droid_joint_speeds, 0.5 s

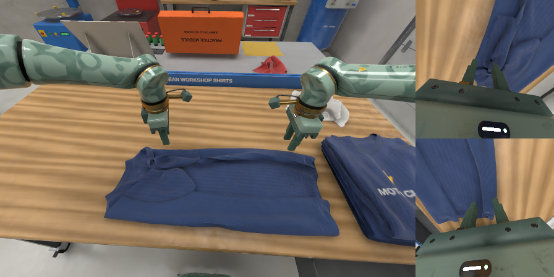R joints 112 43 -116 98 -107 87 -65, 510 -239 932, -2 -1 -100, 100 1 -2, 34. L joints 114 31 -118 96 -102 82 -41, 513 158 931, 1 0 -100, -98 -21 -1, 34. Torso joints 298. Base. Head 3 49. Camera 160 4 1331, 66 3 -75, 5 -100 0

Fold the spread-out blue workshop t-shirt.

[-0.05, -0.07, 0.02, -0.02, -0.01, -0.03, 0.07, 0.66, -0.05, -0.01, 0.02, 0.00, -0.06, -0.01, 0.48, 0.67, 0.000, 0.000, 0.000, 0.000, 0.00, 0.00]
